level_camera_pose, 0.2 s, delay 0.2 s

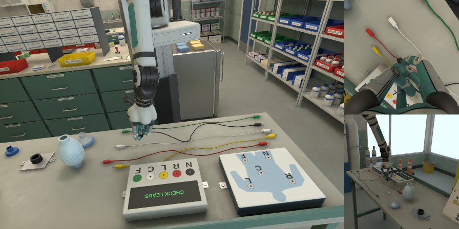R -168 453 567, -26 97 2, 96 26 -8, 18, tips 0 30 94, 11 -2 143, -2 -7 127, 7 -11 110, -12 -2 143. Base. Camera 1381, -5 54 84, 100 10 0
R458613392474597502596526492018t500500500i500500500m500500500r500500500l500500500 B500500500

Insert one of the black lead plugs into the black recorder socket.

R474609378504600499599495486028t500498506i483501489m492493488r505494486l517501489
